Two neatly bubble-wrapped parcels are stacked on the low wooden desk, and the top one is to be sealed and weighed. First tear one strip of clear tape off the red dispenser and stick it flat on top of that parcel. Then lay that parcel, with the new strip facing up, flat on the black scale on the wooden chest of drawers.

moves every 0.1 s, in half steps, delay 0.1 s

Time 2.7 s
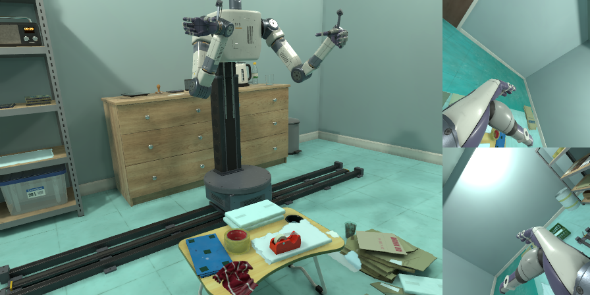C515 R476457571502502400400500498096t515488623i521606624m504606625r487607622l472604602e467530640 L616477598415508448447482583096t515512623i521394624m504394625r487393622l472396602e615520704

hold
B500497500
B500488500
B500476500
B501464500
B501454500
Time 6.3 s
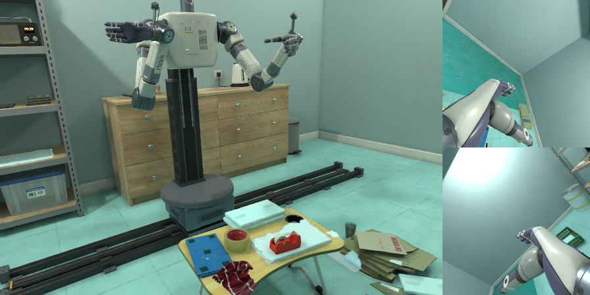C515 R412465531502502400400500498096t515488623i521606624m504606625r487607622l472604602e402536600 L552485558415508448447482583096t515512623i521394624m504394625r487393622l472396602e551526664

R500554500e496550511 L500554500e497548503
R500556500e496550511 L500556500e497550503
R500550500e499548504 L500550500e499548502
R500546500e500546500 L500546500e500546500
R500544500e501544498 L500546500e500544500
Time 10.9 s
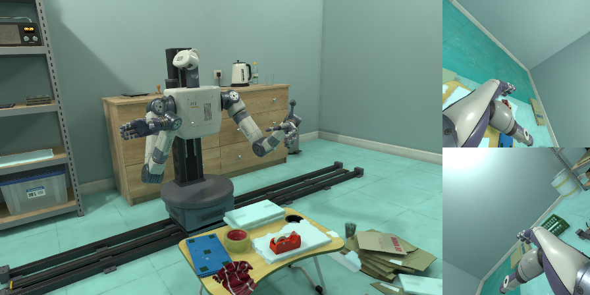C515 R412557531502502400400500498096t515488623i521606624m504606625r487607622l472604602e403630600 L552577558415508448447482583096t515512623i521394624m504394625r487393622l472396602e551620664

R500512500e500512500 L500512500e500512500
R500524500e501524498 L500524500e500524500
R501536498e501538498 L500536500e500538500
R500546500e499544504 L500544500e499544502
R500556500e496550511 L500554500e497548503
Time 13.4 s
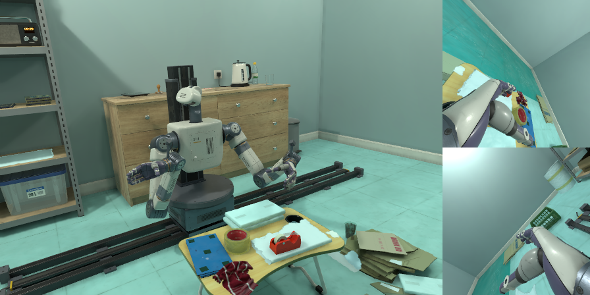C515 R412606531502502400400500498096t515488623i521606624m504606625r487607622l472604602e403678599 L552625558415508448447482583096t515512623i521394624m504394625r487393622l472396602e551668664

hold
hold
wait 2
Lm500503500
Li498500500m500520498r500513502l500503502
Li496500500m500547483r501546492l502524507
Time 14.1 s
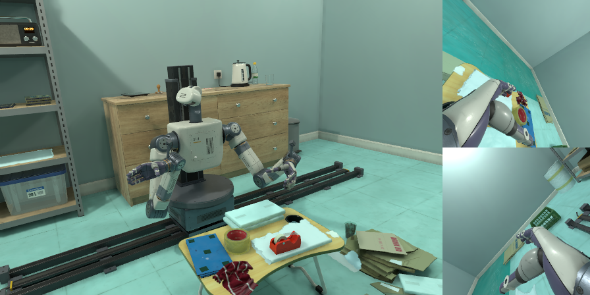C515 R412606531502502400400500498096t515488623i521606624m504606625r487607622l472604602e403678600 L552625558415508448447482583096t515512623i521394624m504396625r487393622l472396602e551668664

Li495500500m502556459r502561468l506556494
Lm502540454r502551450l507561465
Li498500500m502516466r501521456l504539454
Lr501505475l502511464
Ll500500488
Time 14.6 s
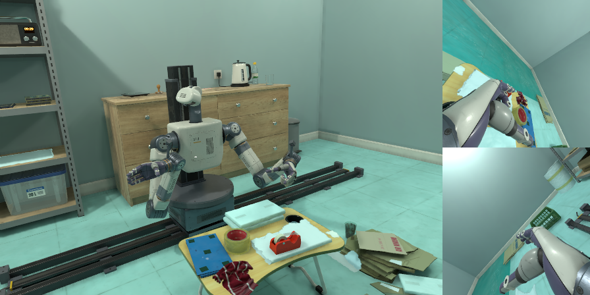C515 R412606531502502400400500498096t515488623i521606624m504606625r487607622l472604602e403678600 L552625558415508448447482583071t515512623i516396624m506456577r489460573l478462569e551668664

Lr501500496l501500498
Rm500497500 Lr500500498l501500498
Ri498500500m500480498r500487501l500497502 Lr500500498
Ri496500500m501453483r500460494l502476507
Ri495500500m502444459r502439468l506444494
Rm502460454r503448451l507439465 Ll500499499
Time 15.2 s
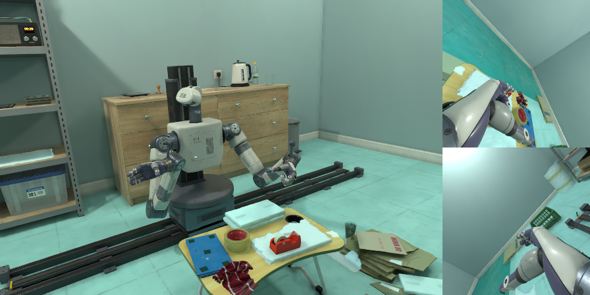C515 R412606531502502400400500498096t515488623i520606624m504594625r487599622l472603603e403678600 L552625558415508448447482583072t515512623i516395624m506456575r490460566l479462561e551668664

Ri498500500m501483466r502474452l505461454
Rr501495473l502489464
Rl500500488
Rt500502501i499498501l500501494 Lt500498501i500502501
R512502490501496503500t500512501i499489501r500500499 L495506490502498494500t500488501i499511501
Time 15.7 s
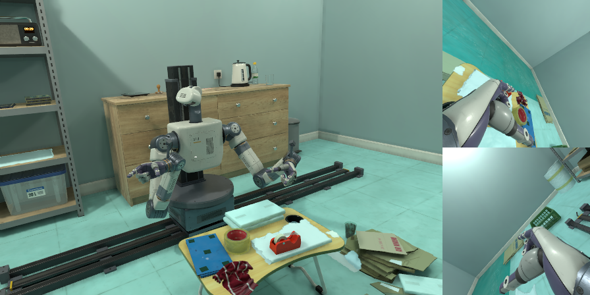C515 R412606531502502400400500498072t515488623i516605624m506543575r490540567l479538563e403678600 L552625558415508448447482583072t515512623i516395624m506456575r490460566l479461560e551668664

R531504475504488506500i500488501 L490516475507496488500i499511501
R554506459506480511500t500513501i500488500 L486526458510494480500t500487501i500514501
R572508446507474516500i500496500e502490477 L483534449513490473500i500513500
R584512438508470518500t500501499i500497500e500486472 L481540443515488467500t500495499i500513500
R589512436508468518500t500508500i501486500m501500498r500500499l501500499e501484470 L483540444514488465500t500491500i500511500
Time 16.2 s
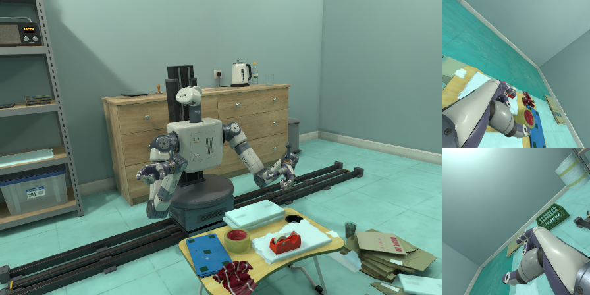C515 R420607526511505401401495489050t515502625i515591625m506543575r490540566l478539560e404677597 L550630552418519446443483581050t515498625i515409625m506456575r490460566l479461560e551666660

R590514438510468519500t500501500i500497500m500501500r500500501l501500500e505484470 L488538448512488464500t500490500i500512500
R591516443510468519500i500502500r500500501e507482471 L490534453510490463500t500490500i500512500
R594518444510466519500m500500501r500500501e507482471 L491530458506490462500t500491500i500512500
R593520448510466519500e507482471 L495528462504490461500t500491500i500505500
R594522450510466519500e506480468 L497526464504490461500t500491500i500505500
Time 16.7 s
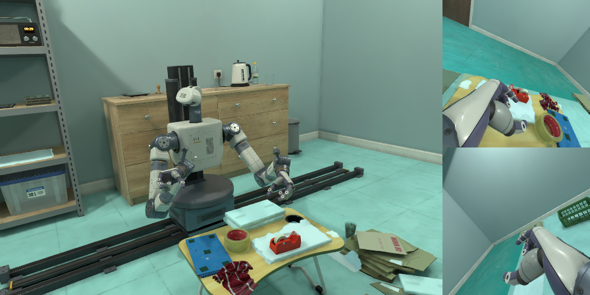C515 R445611509537518409410480460047t515505625i515588625m506544574r490540566l479539559e406673589 L547641538436550442432497573027t515485625i515430626m506456574r490460566l479461560e551662653

R593524454510466519500e506480468 L498524467504492463500t500489500
R591526458510466519500e507478471 L499520470502494462500t500494498i501510498m500500499l500500499e503488486
R592528460510466519500e509478471 L502518473500494461500t500499500i500501500m500501500e516482493
R591528464510466519500e510476469 L503514475498494461500t500498500e516484493
R588530467510466519500e510474469 L503512475497496463500
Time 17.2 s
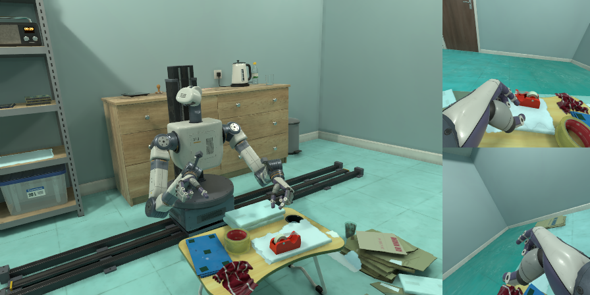C515 R467617499555531423427472437047t515504625i515589625m506543574r490540566l479539560e408668582 L548647531457568440429516569011t515473624i516438625m506456574r490460566l479461560e551659649

R584532470510466519500e508474469 L503510475497498463500
R585534475510466519500e510472469 L504508478496498460500
R581536478510466519500 L503506482496500460500m500499500l500500501
R578536481510466519500 L503504482495500462500
R577536484510466519500 L502504484495502462500
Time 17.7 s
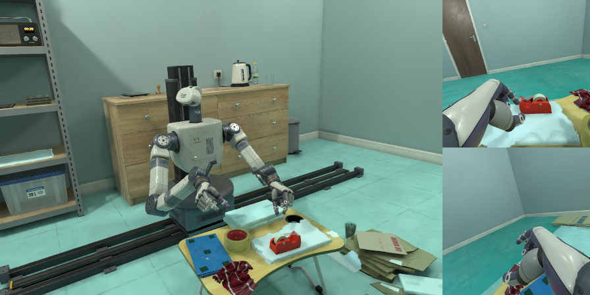C515 R490626493568547444453469417047t515504625i515589625m506543574r490540566l479539560e412661574 L550650525484577438437541566010t515472625i515435626m506457575r490460566l479461559e551657647

R575536488510466519500 L502504484494502461500
R573536489510466519500 L504502484494502461500
R567538492510466519500 L501500485494504461500
R565538493510466519500 L501500487495506464500
R562538496510466519500 L500500489496506466500
